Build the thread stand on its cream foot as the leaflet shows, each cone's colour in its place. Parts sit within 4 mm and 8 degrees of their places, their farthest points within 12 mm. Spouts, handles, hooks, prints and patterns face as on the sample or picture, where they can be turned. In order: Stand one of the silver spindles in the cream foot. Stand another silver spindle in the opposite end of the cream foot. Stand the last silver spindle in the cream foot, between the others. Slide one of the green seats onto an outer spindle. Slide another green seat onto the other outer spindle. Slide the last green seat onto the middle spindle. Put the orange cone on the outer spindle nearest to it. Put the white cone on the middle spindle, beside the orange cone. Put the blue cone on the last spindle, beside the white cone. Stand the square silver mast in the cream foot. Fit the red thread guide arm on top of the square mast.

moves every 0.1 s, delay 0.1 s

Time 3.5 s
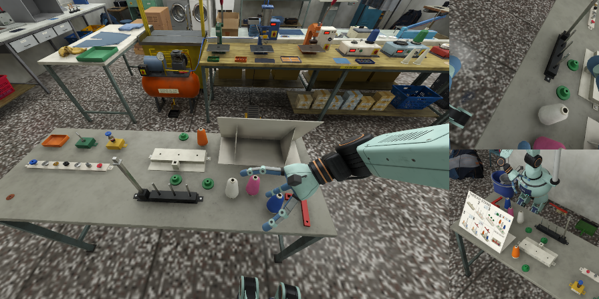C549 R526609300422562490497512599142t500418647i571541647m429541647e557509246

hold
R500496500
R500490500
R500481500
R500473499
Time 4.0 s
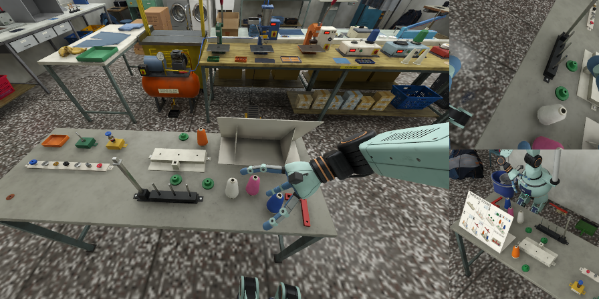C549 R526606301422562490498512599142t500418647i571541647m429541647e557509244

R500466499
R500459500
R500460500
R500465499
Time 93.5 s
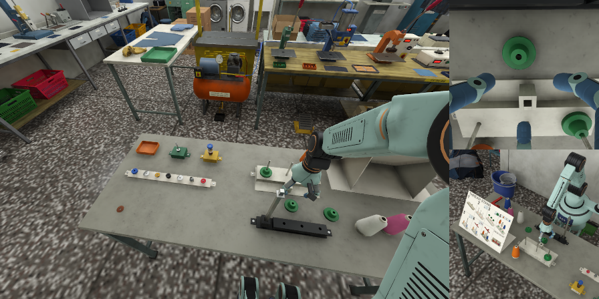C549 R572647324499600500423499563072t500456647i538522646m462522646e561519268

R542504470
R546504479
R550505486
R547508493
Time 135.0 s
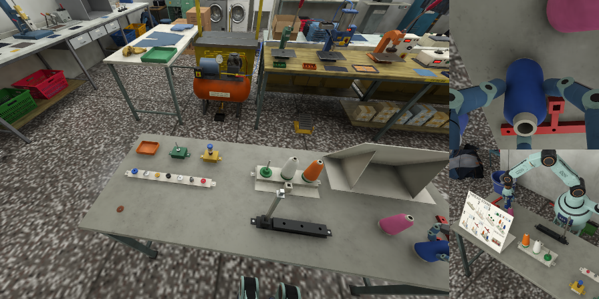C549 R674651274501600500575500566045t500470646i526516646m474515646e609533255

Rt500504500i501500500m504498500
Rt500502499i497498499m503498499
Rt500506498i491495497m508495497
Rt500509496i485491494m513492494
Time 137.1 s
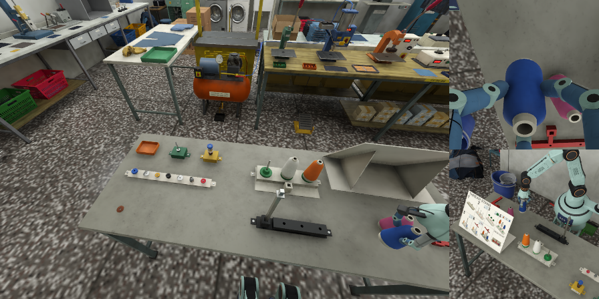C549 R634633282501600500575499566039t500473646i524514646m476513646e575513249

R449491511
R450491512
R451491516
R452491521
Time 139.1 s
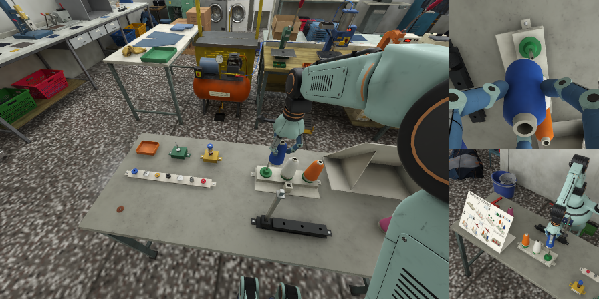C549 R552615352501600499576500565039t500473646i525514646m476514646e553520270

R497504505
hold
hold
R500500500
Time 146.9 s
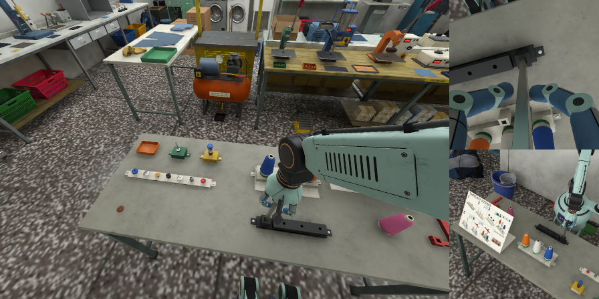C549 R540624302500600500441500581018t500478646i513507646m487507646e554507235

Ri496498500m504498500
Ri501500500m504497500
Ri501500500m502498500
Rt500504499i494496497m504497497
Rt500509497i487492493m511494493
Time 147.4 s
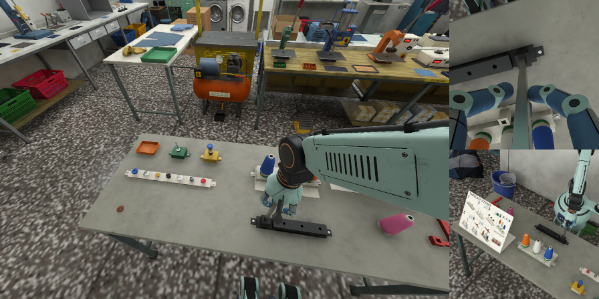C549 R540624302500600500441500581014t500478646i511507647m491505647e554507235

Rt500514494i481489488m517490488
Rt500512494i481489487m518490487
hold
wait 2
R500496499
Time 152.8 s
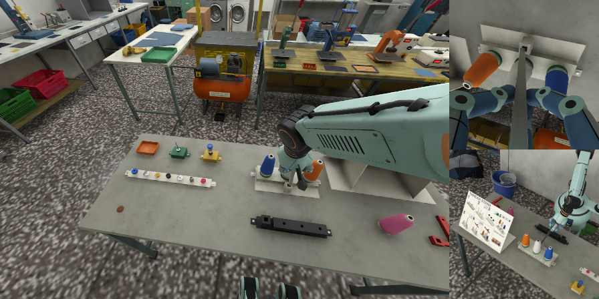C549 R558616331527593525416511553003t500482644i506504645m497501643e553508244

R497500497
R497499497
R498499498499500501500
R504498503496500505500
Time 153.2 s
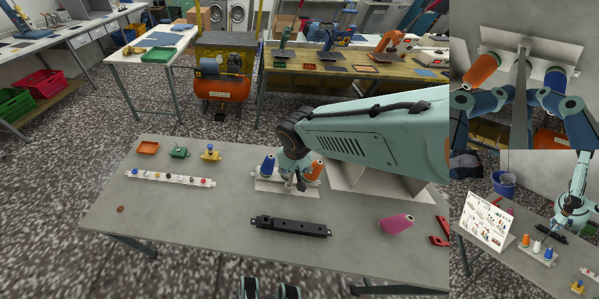C549 R557616329527593525416511553003t500482644i506504645m497501644e553508243

R511497508494500508500
R515497512493500509500
R515497512493499509500m503499498
R514499511494499508500
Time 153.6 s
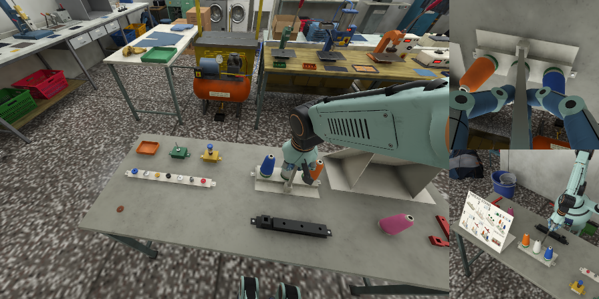C549 R561615332518597518415506552003t500482644i506504645m497501643e554509246

R512501510495500507500
R507502506
R503502502
Rt500514493m502499499
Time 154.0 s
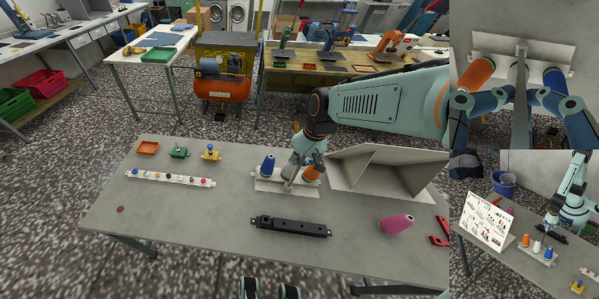C549 R565615336508599510414501552003t500482644i506504645m497501643e555511252

hold
R501502500500500500500
R502503501499500501500
R504504503499500502500
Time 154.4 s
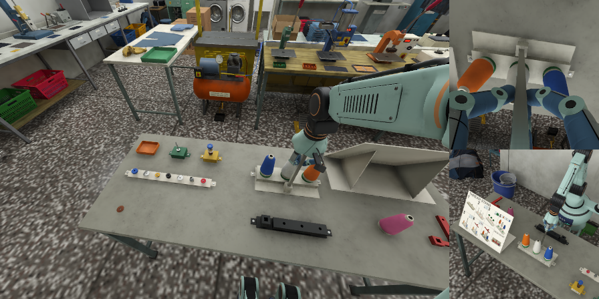C549 R565615336508599510414501552003t500482644i506504645m496501643e556511252

R505505504498500502500
R505505504498500502500
R505506503498500502500
R504507503499500502500
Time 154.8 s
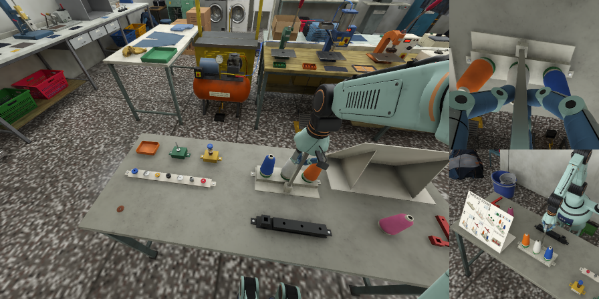C549 R567615337504600508414500551003t500482644i506504645m496501643e556512255

R504508503499500502500
R504508503
R504510503499500501500
R503511503499500501500
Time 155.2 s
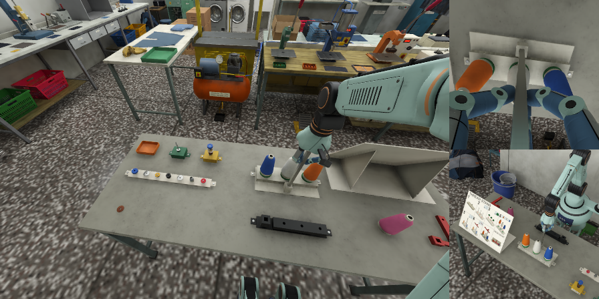C549 R569616338501600506414498551003t500483644i506504644m496501643e557513258

R503512502t500511495i486491490m512494491
R500500500
R500499500
R500500500
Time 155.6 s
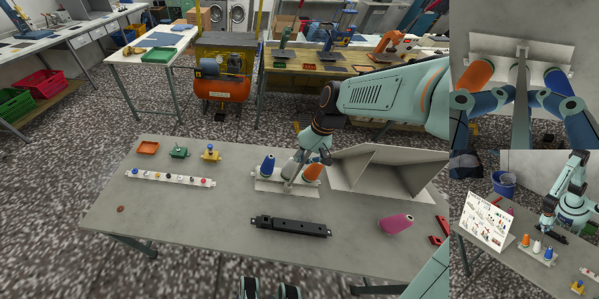C549 R569616339500600504414498551002t500482644i503505644m497500643e558514259

Ri489490492
hold
hold
R500501500t500515493i482485484m517495488
R501504500t500498503i503497503m497506506
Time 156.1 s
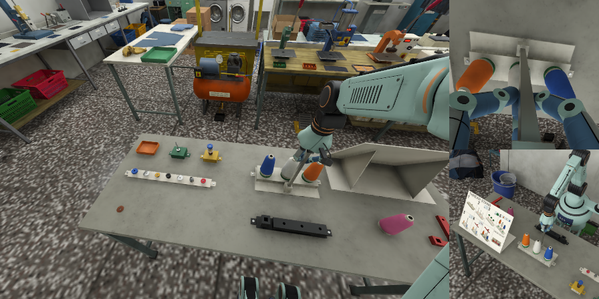C549 R569616339500600505414498551001t500485643i502506644m498496641e558514258

R501506500499500500500t500493503i503497503
R500508500i502496502m498506505
R500508500t500511495i487488490m511498494
R500500501t500526487i472480474m527489477
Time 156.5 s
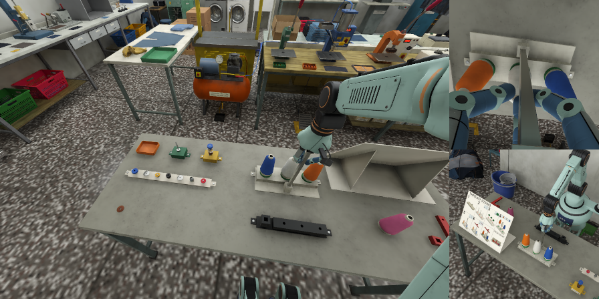C549 R570617339500600504414498551006t500480646i505507647m495499646e558514259

Rt500534478i463475457m535484461
Rt500529480i466476460m533486464
Rt500528480i471475463m530488467
Rt500526481i475473465m527488470
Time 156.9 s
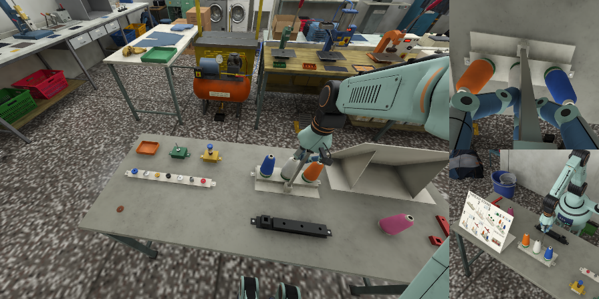C549 R570616339500600504414498551003t500488643i494510643m503496640e558514259

R500501499t500497503i510493504m491509507
R500498499m491508507
R500494499
R500491500t500502501
R499491499501500499500t500504500
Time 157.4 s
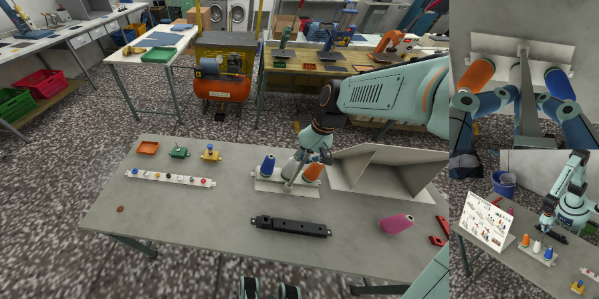C549 R570615339500600504414498551003t500484647i504509648m498498643e558514258

R497495497501500498500t500505500i498495498m499503501
Rt500505500i497496498
Rt500505500
Rt500501500i501500499m498502500
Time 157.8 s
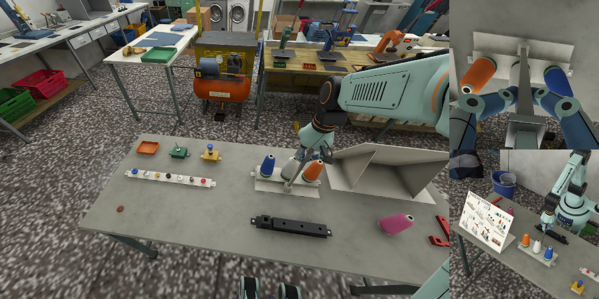C549 R569613338502600505414499551002t500489647i506504648m493503647e557513256

Rt500487500i513507499m488508500
Rt500481500i518510499m484510500
Rm485509500
hold
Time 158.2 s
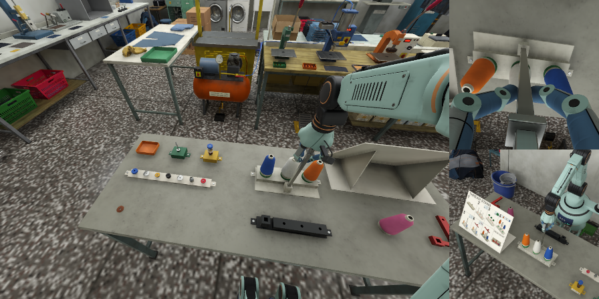C549 R569613338502600505414499551019t500480647i514508647m485508647e557513256

hold
hold
hold
hold
R500500499500502500500
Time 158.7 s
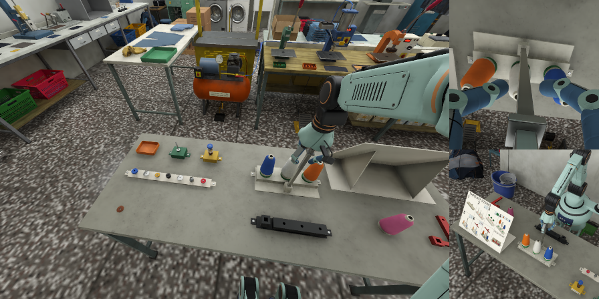C549 R569613338502600505414499551040t500472647i524514647m476514647e557513256

R500500498500506500500
R500501497500510500500
R500501495500514500500
R500501494500516500500
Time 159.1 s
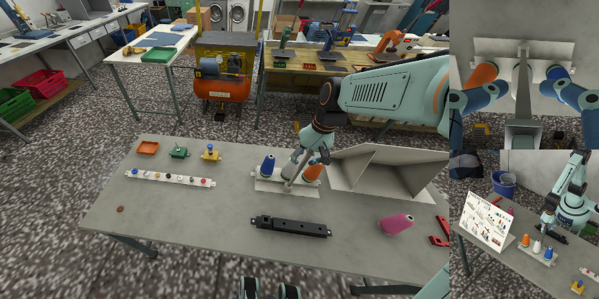C549 R569613337503600505421499561040t500472647i524514647m475514647e557512256

R500501494500517500500
R500501495500516500500
R500501496500513500500t500504500i497498500m503499500
R500503497500509501500t500504499i496498499m504498499
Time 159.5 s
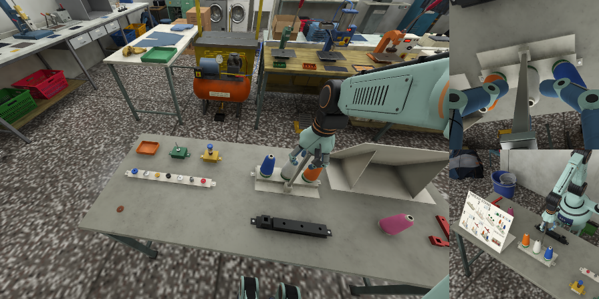C549 R569613335504600504437499578040t500472647i524514647m476514647e557512254

R500506498t500502500i499499500m502499500
R500508500500502500500t500503499i497498499m504498499
R500507501t500501500i499500500m501499500
R500505500t500504499i496498499m504498499
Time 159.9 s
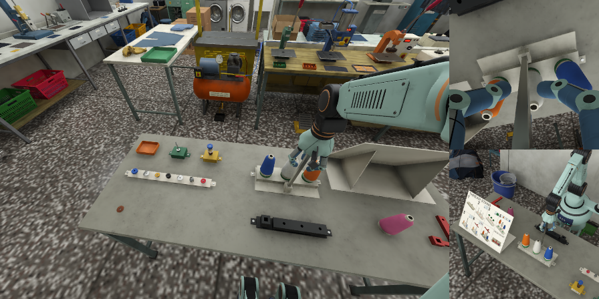C549 R569616334504600504443499582033t500476647i521512646m479512646e557512254

Rt500501500i500500501m501500500
Rt500503499i497498499m504498499
Rt500500501i500500501m500500501
Rt500504500i496498500m503498500
Rm503498501
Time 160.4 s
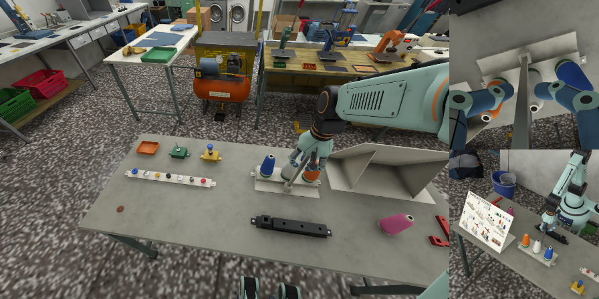C549 R569616334504600504443499582027t500478646i519511646m482511646e557512255

Rt500505500i496497500m504497500
Rt500504500i496497500m504497500
Rt500504500i496497500m505497500
Rt500505500i495497500m505498500
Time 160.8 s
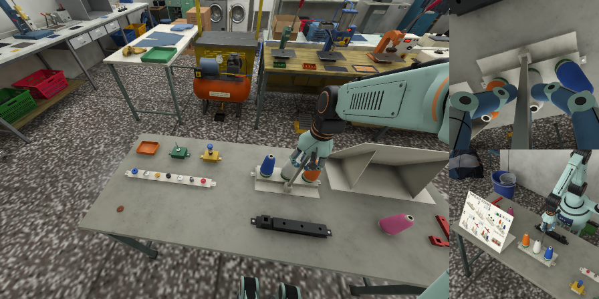C549 R569616334504600504443499582017t500483647i515508647m486508647e557512255

Rt500499500i495498500m505498500
Rt500499500i495498500m505497500
Rt500502499i498499499m501499499
Rt500507498i494496496m506496496
Rt500511496i489493493m511493493
Rt500513494i486492491m514492491
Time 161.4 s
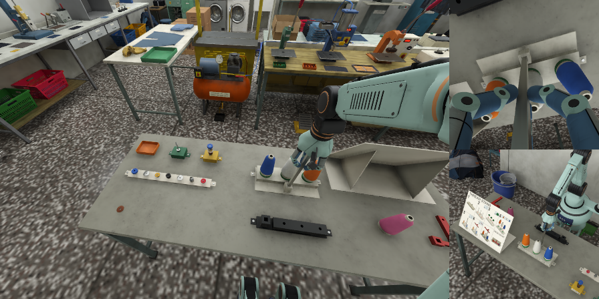C549 R569616334504600504443499582010t500485647i510506647m490506647e557512255

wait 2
R501501501
R501501503499499501500
R502501504498499501500
R502500505498499502500
R502500506498499502500
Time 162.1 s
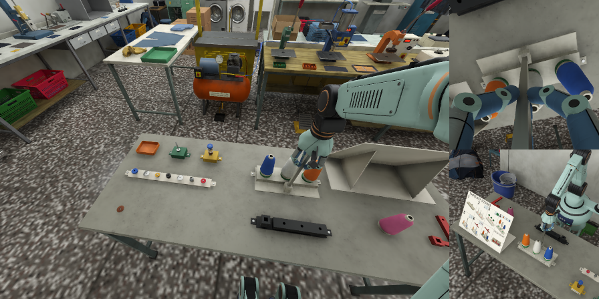C549 R569616335503600502442500581008t500486647i510506646m491506646e557513256

R502501506498499502500
R502501505
R501503502
R500506501
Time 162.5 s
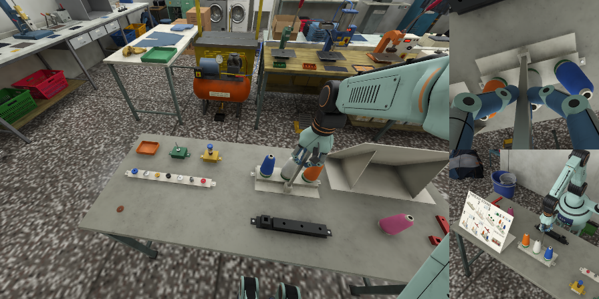C549 R570616337501600499441501581008t500485647i510506646m491506646e558514260

R500508500
R500510501m512493493
R500512501
R500515500
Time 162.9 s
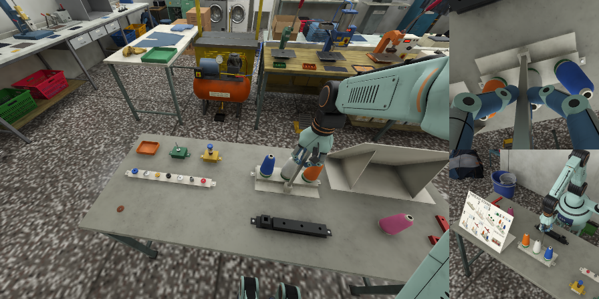C549 R570617337501600500441501581008t500485647i510506646m491505646e558514261

R500516500
R501517500
R501517500
R500517500
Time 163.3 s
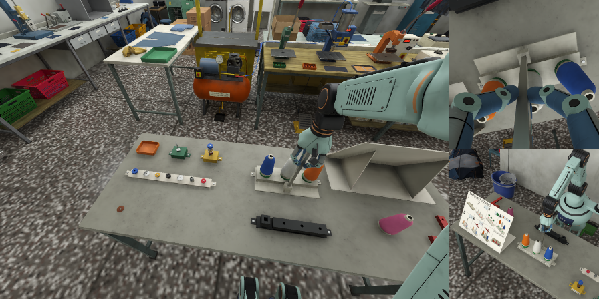C549 R570619337501600500441501581008t500485647i510506646m492505646e558515261

R500517501
R500517501
R500517500
R500517500
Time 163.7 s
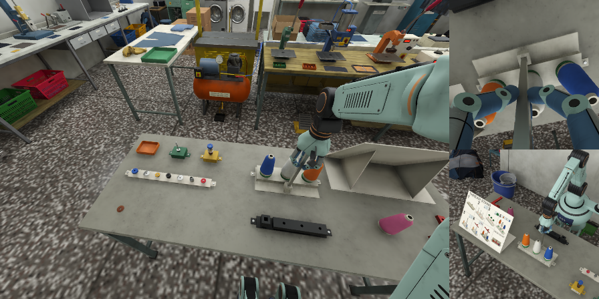C549 R570621337501600500441501581008t500485647i510506646m492505646e558515262

R500517500
R500517500
R500517500
R500517500
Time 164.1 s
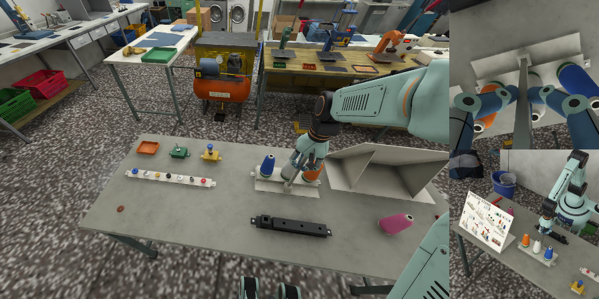C549 R570624337501600500441501581008t500485647i510506646m492505646e559516263

R500517500
R500516500
R500516500
R500501501
